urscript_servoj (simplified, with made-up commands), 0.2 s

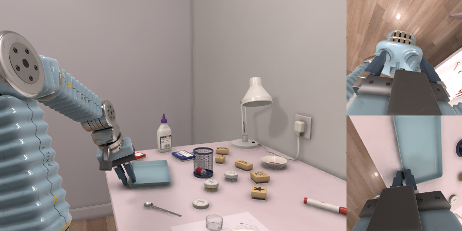R joints 110 -32 59 120 2 39 -13, 339 -508 688, 10 -43 -90, -58 -76 30, 15. L joints -63 16 -10 73 -10 108 51, 313 -13 920, 0 0 -100, 0 -100 0, 94. Torso joints 234. Camera -321 -80 1010, 72 -67 -18, -68 -73 -2
right: servoj([1.9113, -0.5540, 1.0286, 2.0873, 0.0347, 0.6744, -0.2239])
right: rq_move(216)
left: servoj([-1.0947, 0.2717, -0.1738, 1.2703, -0.1709, 1.8814, 0.8911])
left: rq_move(0)
set_torso([0.234])

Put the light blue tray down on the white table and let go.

right: servoj([1.8984, -0.5599, 1.0176, 2.0751, 0.0362, 0.6953, -0.2240])
